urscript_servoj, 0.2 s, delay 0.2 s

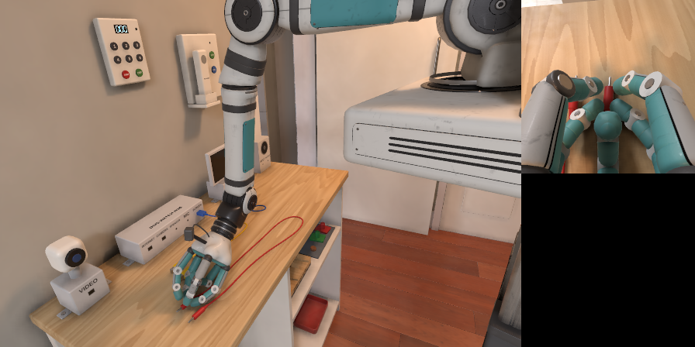R joints -21 78 94 -82 -51 153, 447 360 17, -11 78 -61, 65 -41 -64, 20, tips 0 -22 147, 21 -7 147, 5 9 143, 13 -17 94, -13 -2 146. Torso joints 868. Base. Camera -38 570 512, 67 -63 -39, -71 -70 -9
servoj([-0.3737, 1.3666, 1.6478, -1.4317, -0.8909, 2.6748])
rq_move(223)
set_thumb([0.000, -0.022, 0.147])
set_index([0.021, -0.007, 0.147])
set_middle([0.005, 0.009, 0.143])
set_ring([0.013, -0.017, 0.094])
set_little([-0.013, -0.002, 0.146])
set_torso([0.868])
set_base([0.000, 0.000, 0.0000])

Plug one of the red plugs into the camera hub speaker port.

servoj([-0.3744, 1.3111, 1.6972, -1.4357, -0.8899, 2.6818])
rq_move(229)
set_index([0.021, -0.007, 0.146])
set_middle([-0.002, 0.004, 0.138])
set_ring([0.013, -0.017, 0.093])
set_little([-0.005, 0.001, 0.141])
set_base([0.000, 0.000, 0.0001])
